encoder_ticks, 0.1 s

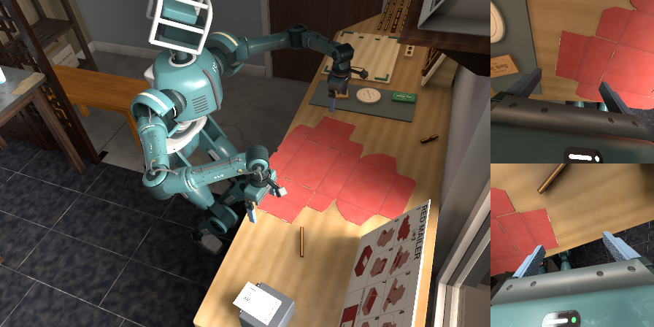R joints 89 47 -74 83 87 -105 35, 526 -293 150, 1 0 -100, 0 -100 0, 110. L joints 89 47 -76 82 88 -104 35, 524 291 145, -1 0 -100, 0 -100 0, 110. Torso joints 305. Base. Camera 963 -906 1145, -42 54 -73, 84 53 -10
3063,2584,1203,2987,3040,858,2445,110,3065,2583,1188,2986,3050,863,2446,110,305,0,0,2048

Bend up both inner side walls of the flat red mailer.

3063,2585,1203,2987,3040,858,2445,110,3066,2582,1188,2987,3050,863,2447,110,305,5,22,2046
